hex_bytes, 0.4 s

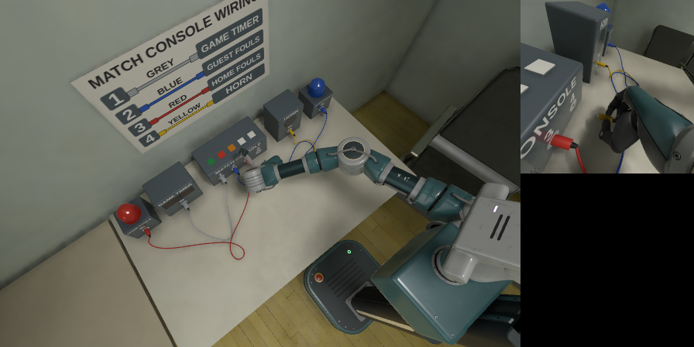R -10 1009 448, -19 93 32, 85 -1 53, 1, tips 18 34 106, 19 56 108, 7 45 64, -10 43 56, -22 41 51. Base. Camera 1042, -4 92 38, 100 4 0

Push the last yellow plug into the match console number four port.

9797FD88F7F57FF81AFF980382B7E88037CF7EA800800800800800800800800800800800800
